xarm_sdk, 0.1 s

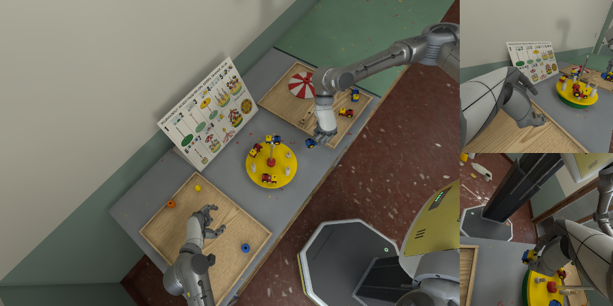R 476 -154 149, 11 24 -96, -81 58 5, 9, tips 15 32 134, 17 64 135, 7 48 68, -11 47 60. L 568 313 173, -15 -64 -75, -89 41 -17, 31, tips 13 -18 134, 17 -84 135, 7 -47 80, -11 -44 71. Base. Camera 340 355 1013, 38 -26 -89, -75 -65 -13
right.set_servo_cartesian([476.2, -154.4, 149.5, 177.1, 15.1, -126.5])
right.set_gripper_position(70)
right.move_thumb(15.5, 31.7, 133.9)
right.move_index(16.8, 64.4, 135.5)
right.move_middle(7.3, 48.5, 68.1)
right.move_ring(-10.7, 47.1, 60.0)
left.set_servo_cartesian([568.0, 313.0, 173.1, -167.0, -39.2, -123.2])
left.set_gripper_position(257)
left.move_thumb(13.2, -17.8, 134.1)
left.move_index(16.7, -83.8, 135.2)
left.move_middle(7.0, -47.0, 79.8)
left.move_ring(-10.7, -43.5, 71.4)
base.move(0.0, 0.0, 0.0)

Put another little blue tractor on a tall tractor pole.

right.set_servo_cartesian([482.1, -120.9, 158.7, 177.0, 15.1, -117.5])
right.set_gripper_position(0)
right.move_thumb(16.5, 46.8, 130.1)
right.move_index(18.8, 49.8, 130.5)
right.move_middle(7.3, 48.4, 68.0)
right.move_ring(-10.7, 47.2, 60.0)
left.set_gripper_position(259)
left.move_thumb(13.5, -17.9, 134.1)
left.move_index(16.7, -83.9, 135.9)
left.move_middle(7.0, -47.0, 79.9)
left.move_ring(-10.7, -43.5, 71.5)
